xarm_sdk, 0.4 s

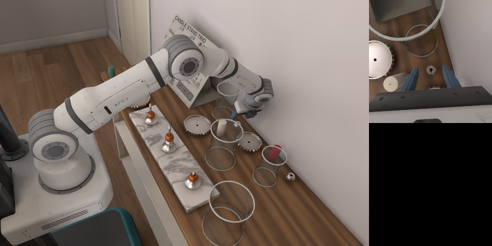R 757 49 72, 7 40 -92, 99 -16 0, 54. Base. Camera 117 -595 865, 36 62 -70, 89 -45 6
arm.set_servo_cartesian([757.3, 49.0, 72.3, 179.8, -23.7, 80.8])
arm.set_gripper_position(416)
base.move(0.0, 0.0, 0.0)

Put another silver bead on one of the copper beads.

arm.set_servo_cartesian([757.1, 49.1, 32.9, 179.8, -23.6, 80.8])
